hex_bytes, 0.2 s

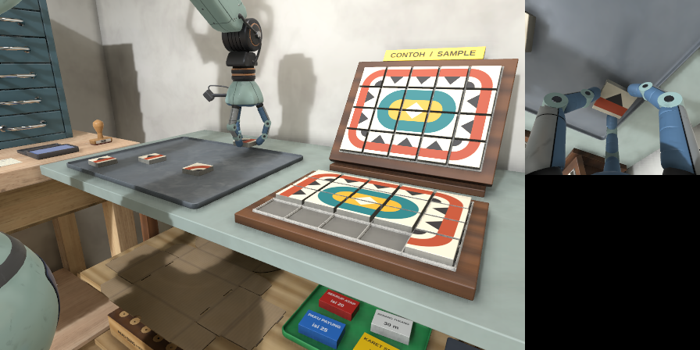R -46 181 839, 0 100 0, 53 0 85, 47, tips 0 -27 145, 30 16 146, -30 16 146. Base. Camera 229, 0 31 95, 100 1 0

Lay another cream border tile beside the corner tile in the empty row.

6B871473E7FB7FE952C52800800800800800800800800800800800800
